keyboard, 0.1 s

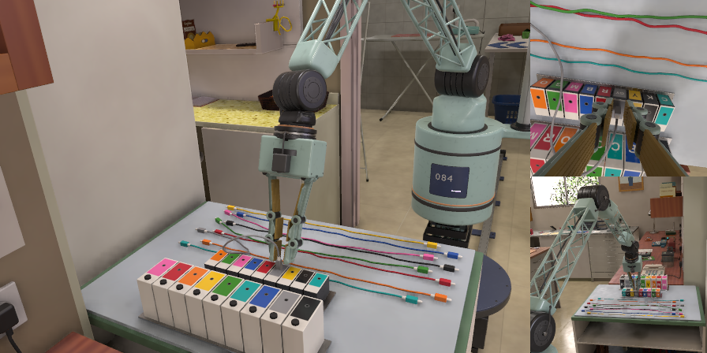R 1 505 820, -17 94 -31, 88 0 -48, 20. Base. Camera 597, -3 38 93, 100 7 0

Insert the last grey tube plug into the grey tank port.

> d2 r12 w4
